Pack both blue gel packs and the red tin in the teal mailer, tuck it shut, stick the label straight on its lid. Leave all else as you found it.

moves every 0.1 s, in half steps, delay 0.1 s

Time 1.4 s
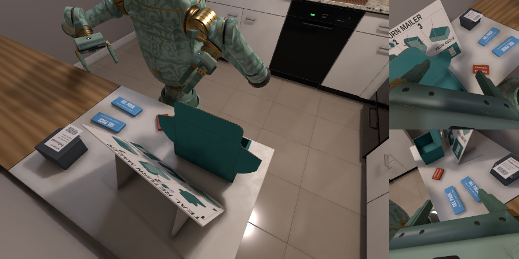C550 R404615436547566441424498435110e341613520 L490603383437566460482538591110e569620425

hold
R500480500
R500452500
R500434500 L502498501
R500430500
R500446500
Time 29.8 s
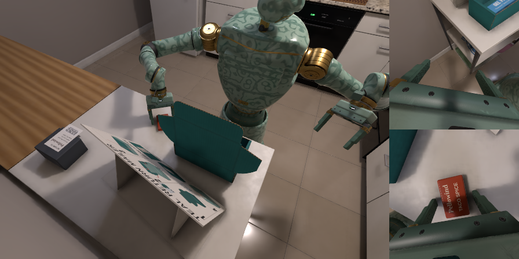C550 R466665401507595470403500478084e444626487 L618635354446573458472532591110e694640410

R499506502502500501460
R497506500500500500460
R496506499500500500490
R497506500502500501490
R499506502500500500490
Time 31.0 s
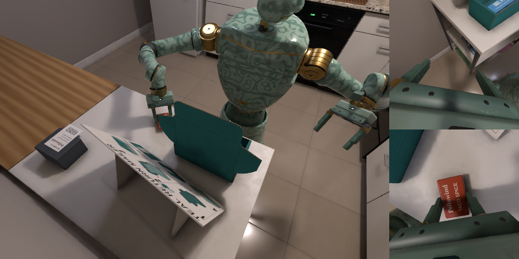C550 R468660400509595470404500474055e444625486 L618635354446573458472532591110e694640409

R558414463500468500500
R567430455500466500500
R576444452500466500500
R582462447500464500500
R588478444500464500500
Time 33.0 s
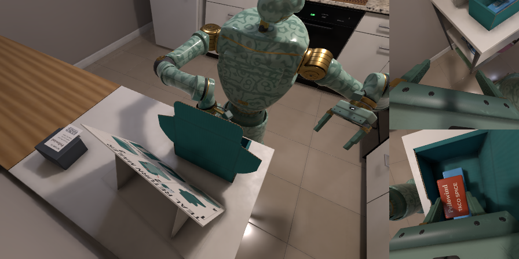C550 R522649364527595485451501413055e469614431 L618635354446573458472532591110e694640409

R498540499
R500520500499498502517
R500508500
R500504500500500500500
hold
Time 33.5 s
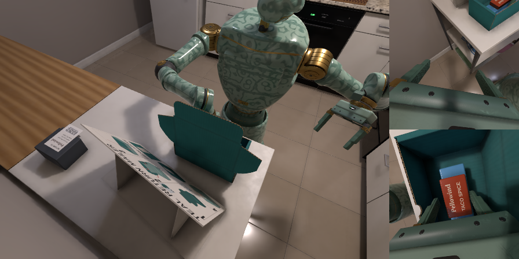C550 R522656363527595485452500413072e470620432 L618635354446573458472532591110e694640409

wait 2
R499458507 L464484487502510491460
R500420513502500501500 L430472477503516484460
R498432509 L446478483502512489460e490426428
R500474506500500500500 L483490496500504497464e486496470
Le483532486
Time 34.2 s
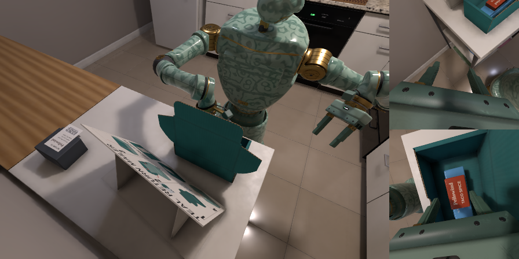C550 R521645365526595485452499412072e469613432 L609631351449578463481532593056e693626396

Le480538486
Le475538484
L502500501e475538484
Le473536485
Le472536484
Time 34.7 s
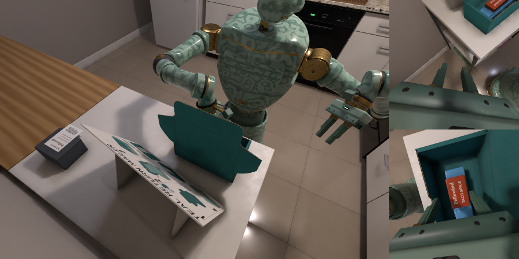C550 R522645365526595485452499412072e469613432 L609631351448577463482532593034e688636392

R498494506499500502462 L494496500e471522478
R489482522499500504500 L472488492501506493500e486476461
R479466540499500504500 L452480485502512489500e492428448
R475460550500500506500e471482528 L443476483502512489500e489414446
R473464550500500506500 L448476481501512490500e470434446
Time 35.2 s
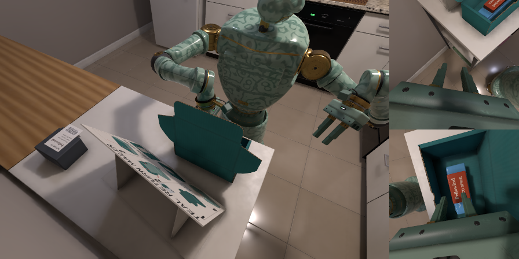C550 R519641369524596484452497413034e466610434 L603629349450580466487532594034e682633384

R471470549499500507500 L452476480501512490500e452462443
R468474549 L448476481501512490500e437478441
R459466551500500506500 L438474481502514489500e420476437
R443454557501500508500 L424468475503518484500
R431442546499500510500 L414462471502520483500
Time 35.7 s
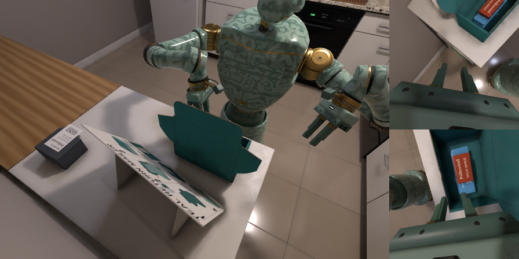C550 R510633382518597483452494413034e457606444 L589623343456586473502531595034e669622368

R422434523499500510500 L411460471500520482500
R423432489499498510500 L413462470500520482500e404428465
R430436459498500511500 L414464468503522481500e409418477
R438444437498500511500 L412464467503522481500e407418489
R446452422498500511500 L412464467502520483500e396426498
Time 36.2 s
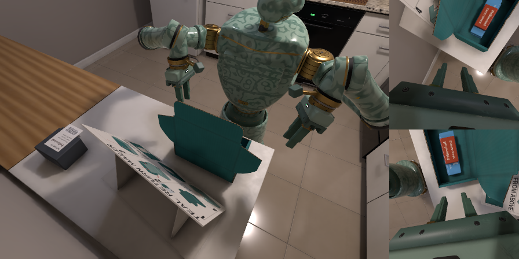C550 R491617384510598481453488413034e454592452 L566613335468593483526526593034e642604355

R452464411497500513500 L411474469502520483500
R459480404497500513500 L410488467502522483500
R470492427498500511500 L431498475500516487500
R487498466 L469500490498508496500
hold
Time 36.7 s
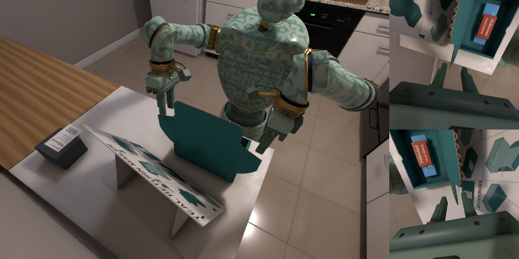C550 R480609362502598481454484413034e468582439 L543608326483598490545517587034e613587358

L502498501499500502500
R500500500
hold
hold
R504508501505500497500 L496512502507500498500
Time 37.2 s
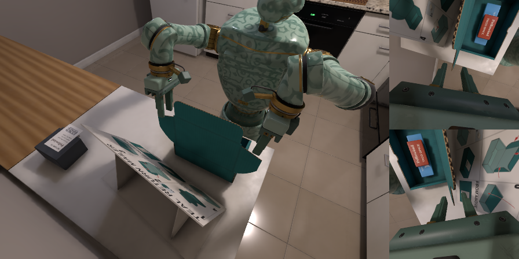C550 R480609361500598480455482413034e468582439 L543608326483598489546518587034e612587358

R503528500513500490500 L487532500515502492500
R503542500519500487500 L481548497520502489500
R502544501523500485500 L480550499523502488500
R503528503516500490500 L486534501516502490500
hold
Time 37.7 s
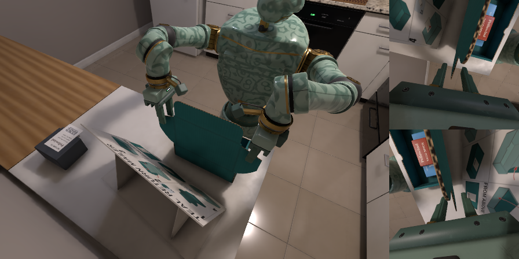C550 R480617360508599493454498411034e473584434 L539617325489599503548502588034e603588360

R503500503 L500500503500500500500
R502498501500500500466 L502498501499500502466
hold
hold
hold
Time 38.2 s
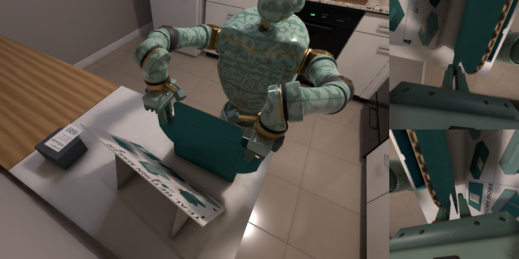C550 R481618360511599496454501411005e474585432 L539619326491599506549499587003e600588361

hold
L502498501
L502498501500498500500
R502498504499510502500 L502498504500488500500
R505500507499526502500 L503498505500474500500
R506500508500536500500 L505498510500466500500
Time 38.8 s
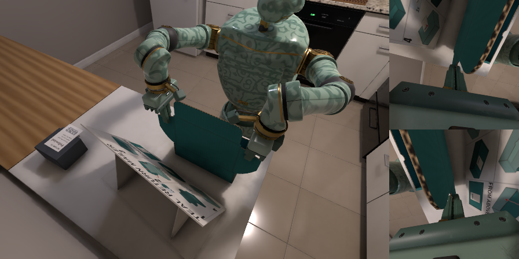C550 R481618361510599495449501414002e474585433 L539619326491599506543499590002e601588360

R506500508500538500500 L504498511501462498500
R508500507500538500500 L504498511501462498500
R508500507500540500500e490510502 L502498510501462498500
R509500508500540500500e489514504 L501498511501462498500
R510500506499540502500 L501496511500460500500e508494497
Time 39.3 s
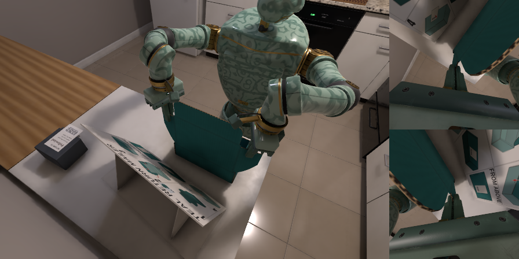C550 R482618363508599493422502437002e470586435 L539619328490599502510499599002e605591359

R510500506499538502500 L501496511500460500500e510490498
R512500505500538500500 L501496511501462498500e506498500
R510500503500538500500 L500498513501462498500e501504498
R510500503499540502500 L498498511501462498500e502496501
R510500503499540502500 L498498511501462498500e499492502
